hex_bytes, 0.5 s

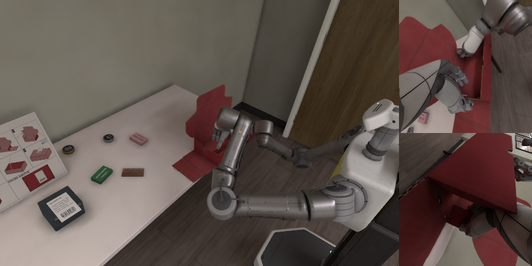R 226 916 1218, -49 33 81, -85 2 -52, 0, tips 17 42 134, 24 54 134, 9 55 135, -12 55 132. L 168 842 981, -13 99 -11, -9 -12 -99, 46, tips 14 -21 133, 24 -82 135, 6 -85 135, -11 -85 132. Base. Camera 1748, 6 62 78, 100 -9 0

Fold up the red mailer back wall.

800800800800800800FFF800800800800800800800800800800800800641A5F8BE90C5B9BD980E7FF83380580C7DF80D8007F580C800800800800800800
